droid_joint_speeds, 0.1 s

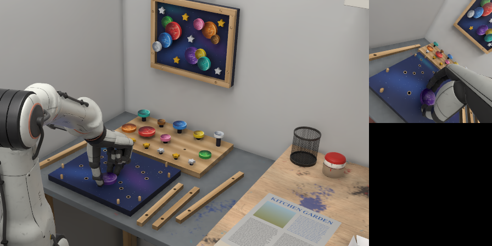R joints -25 -12 133 -32 29 28, 493 186 44, -1 -1 -100, 99 16 -1, 50, tips 21 32 176, 33 103 178, 9 104 178, -14 62 80, -31 59 72. Torso joints 340. Base. Camera -470 -688 886, 75 47 -46, 55 -84 3

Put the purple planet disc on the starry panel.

[0.00, 0.00, 0.00, 0.00, 0.00, 0.00, 0.75, 0.000, -0.028, 0.005, 0.004, 0.012, 0.000, 0.000, 0.000, 0.000, 0.000, 0.000, 0.000, 0.000, 0.000, 0.000, 0.000, 0.000, 0.000, 0.00]
